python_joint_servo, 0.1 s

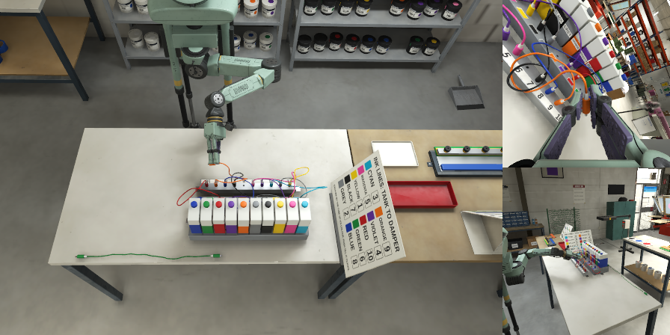R joints -82 95 73 131 -51 -61 61, 780 94 174, 91 0 -42, 35 -54 76, 12. Torso joints 610. Base. Camera 1559 178 1434, -51 4 -86, 3 100 3
arm.servo_j([-1.424, 1.650, 1.269, 2.291, -0.884, -1.070, 1.065])
arm.gripper.move(0.012)
torso.move(0.610)
base.move(0.000, 0.000, 0.000)

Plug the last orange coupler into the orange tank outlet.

arm.servo_j([-1.541, 1.605, 1.375, 2.249, -0.645, -0.798, 1.351])
arm.gripper.move(0.000)
